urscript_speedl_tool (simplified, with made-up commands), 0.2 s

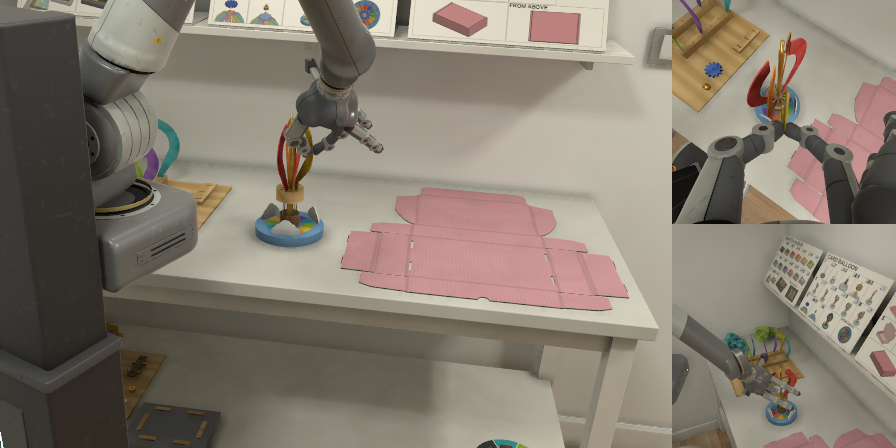R -25 439 1343, -19 81 55, 92 -5 39, 0, tips 0 -11 174, 30 124 156, 0 9 175, -30 126 156. Base. Camera 666, 2 41 91, 100 -5 0

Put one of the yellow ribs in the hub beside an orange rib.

speedl(in_tool([-0.006, 0.006, -0.004, 0.03, -0.06, -0.03]), a=5)
rq_move(255)
set_thumb([0.000, 0.000, 0.000])
set_index([0.000, 0.000, 0.000])
set_middle([0.000, 0.000, 0.000])
set_ring([0.000, 0.000, 0.000])
set_base([0.000, 0.000, 0.00])
